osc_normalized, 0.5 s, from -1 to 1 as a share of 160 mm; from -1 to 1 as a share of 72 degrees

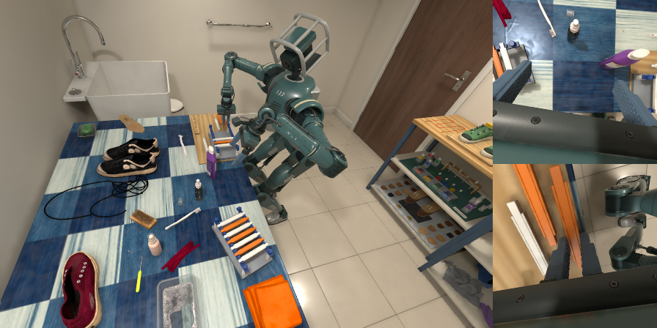R 327 -198 768, -1 0 -100, -100 1 1, 15. L 428 369 1015, 50 -8 -86, -18 -98 -1, 110. Base. Camera 622 1001 1594, -27 -67 -69, -96 28 10

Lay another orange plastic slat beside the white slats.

[0.035, 0.170, 0.434, 0.002, -0.003, 0.153, 0.79, 0.000, 0.000, 0.000, 0.000, 0.000, 0.000, -1.00, 0.000, 0.000, 0.000]
